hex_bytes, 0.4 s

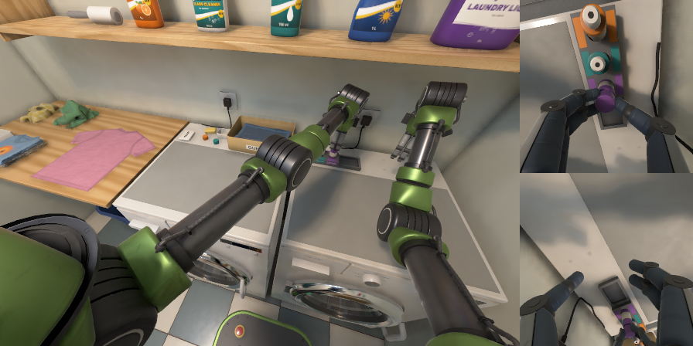R 506 444 528, 0 100 0, -62 0 -79, 64, tips 0 -41 145, 12 40 146, -12 39 146. L 318 492 623, 0 100 0, 50 0 86, 15, tips 0 17 144, 12 -16 146, -12 -14 146. Base. Camera 583, 0 73 69, 100 0 0

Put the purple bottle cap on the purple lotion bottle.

8008008008008008007D98008008008008008008008008008018087CD800800800FF9800800800800800800800800800800800800
